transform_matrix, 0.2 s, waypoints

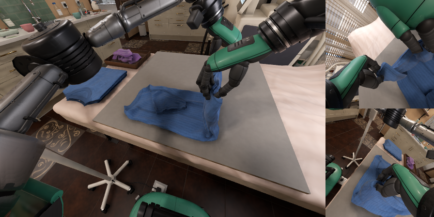R 430 -41 987, -1 -1 -100, 12 99 -1, 4, tips 16 41 123, 21 58 125, 4 61 124, -12 56 122, -27 57 109. L 602 -64 989, 23 -2 -97, 12 99 1, 2, tips 15 -41 122, 20 -58 124, 4 -59 125, -12 -55 122, -28 -56 109. Base. Head 15 35. Camera 191 23 1188, 63 21 -75, 25 -97 -6
right matrix: -0.993 0.119 -0.010 0.430 0.119 0.993 -0.007 -0.041 0.009 -0.008 -1.000 0.987; gripper: 0.004; thumb: 0.016 0.041 0.123; index: 0.021 0.058 0.125; middle: 0.004 0.061 0.124; ring: -0.012 0.056 0.122; little: -0.027 0.057 0.109
left matrix: -0.966 0.115 0.230 0.602 0.114 0.993 -0.019 -0.064 -0.231 0.007 -0.973 0.989; gripper: 0.002; thumb: 0.015 -0.041 0.122; index: 0.020 -0.058 0.124; middle: 0.004 -0.059 0.125; ring: -0.012 -0.055 0.122; little: -0.028 -0.056 0.109
base: 0.000 0.000 0.000
head: 0.263 0.611

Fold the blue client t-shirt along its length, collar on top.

right matrix: -0.992 0.128 -0.018 0.428 0.128 0.992 -0.009 -0.056 0.017 -0.011 -1.000 0.988; gripper: 0.000; thumb: 0.016 0.049 0.119; index: 0.020 0.051 0.122; ring: -0.012 0.055 0.121; little: -0.027 0.058 0.109
left matrix: -0.967 0.103 0.231 0.602 0.102 0.995 -0.016 -0.081 -0.232 0.008 -0.973 0.990; gripper: 0.000; thumb: 0.017 -0.048 0.120; index: 0.021 -0.053 0.123; middle: 0.004 -0.057 0.124; ring: -0.012 -0.054 0.122; little: -0.028 -0.057 0.109
base: 0.000 0.009 0.012
